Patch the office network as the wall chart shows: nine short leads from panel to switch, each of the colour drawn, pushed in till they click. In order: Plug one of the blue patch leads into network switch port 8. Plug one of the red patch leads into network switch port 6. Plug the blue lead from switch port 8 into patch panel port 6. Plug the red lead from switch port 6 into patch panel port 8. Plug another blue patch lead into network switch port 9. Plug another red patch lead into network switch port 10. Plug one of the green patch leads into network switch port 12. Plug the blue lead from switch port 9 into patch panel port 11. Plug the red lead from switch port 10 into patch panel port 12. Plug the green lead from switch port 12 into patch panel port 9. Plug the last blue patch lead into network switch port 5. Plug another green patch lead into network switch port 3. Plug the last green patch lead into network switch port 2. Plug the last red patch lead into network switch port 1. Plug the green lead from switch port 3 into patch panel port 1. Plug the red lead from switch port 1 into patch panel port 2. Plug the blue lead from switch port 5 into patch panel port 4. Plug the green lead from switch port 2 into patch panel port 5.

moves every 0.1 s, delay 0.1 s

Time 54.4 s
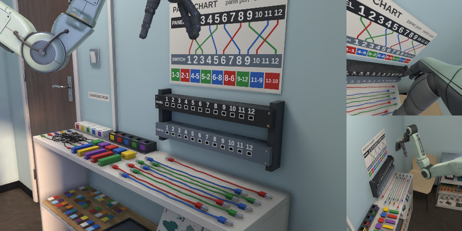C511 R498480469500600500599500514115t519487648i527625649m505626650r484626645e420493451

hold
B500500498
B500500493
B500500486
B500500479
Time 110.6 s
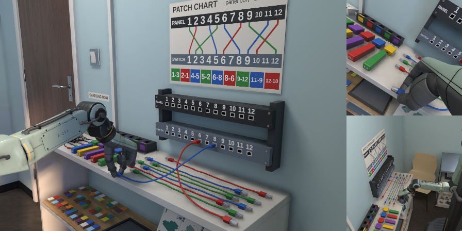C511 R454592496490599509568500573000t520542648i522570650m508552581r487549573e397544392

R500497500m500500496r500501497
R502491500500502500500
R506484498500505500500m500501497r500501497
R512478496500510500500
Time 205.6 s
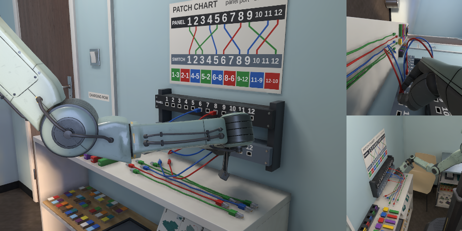C511 R537566470549553569423488563001t519542648i521570650m509554575r487551567e452528396

hold
hold
hold
hold
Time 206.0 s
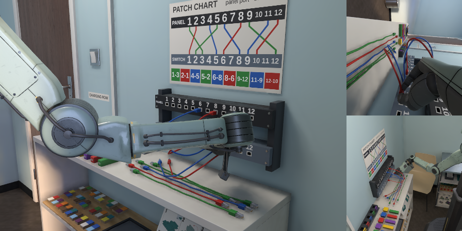C511 R537566470549553569423488563001t519542648i521570650m509554575r487551567e452528396

hold
hold
hold
hold
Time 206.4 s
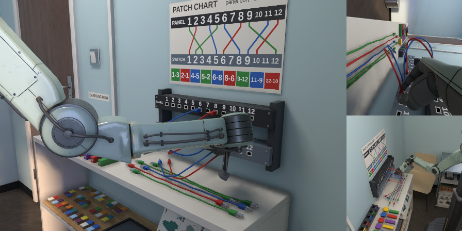C511 R537566470549553569423488563001t519542648i521570650m509554575r487551567e452528396

hold
hold
R501499501498500503500
R502498502496499505500
R502497502495499506500
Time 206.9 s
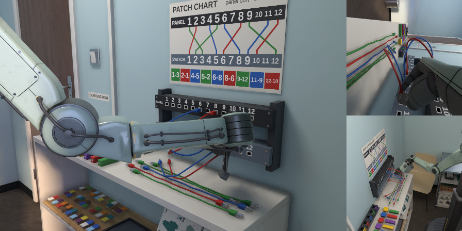C511 R538566471547556568424488563001t519542648i521570650m509554575r487551567e454527396

R502499502495499506500t501511497i502488496
R502499502497499504500
R501500501
R502500502
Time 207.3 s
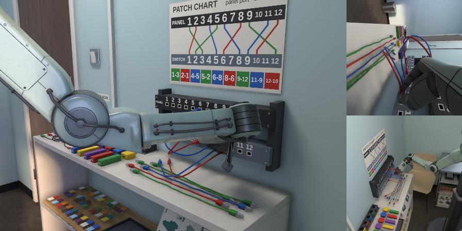C511 R538566472542563566423486563001t518542648i522570650m509554575r487551567e457524398

R503499503
R503499503
R503500502
R503500502
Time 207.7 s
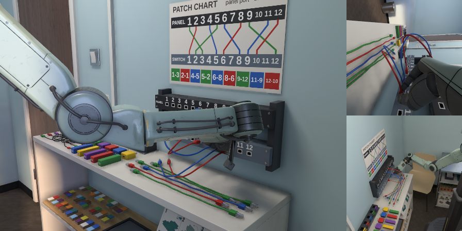C511 R539566473542563566423486563001t518541648i522569650m509554575r487551567e458522399

R503500503
R503500503
R503500504
hold
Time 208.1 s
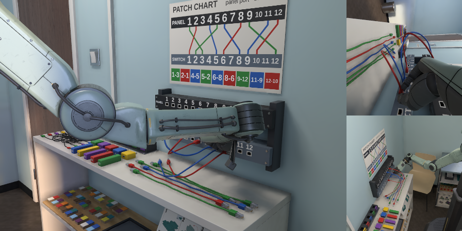C511 R540566473542563566423486563001t518541648i522569649m509554575r487551567e460521399

hold
R502500502
hold
hold
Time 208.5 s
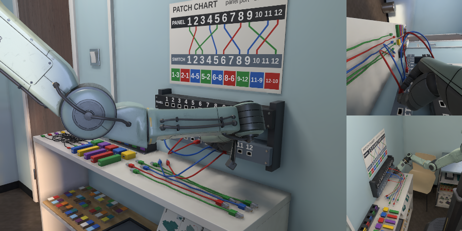C511 R541566473542563566423486563001t519541648i522569649m509554575r487551567e460521399

hold
R501500503
hold
Rt500512496
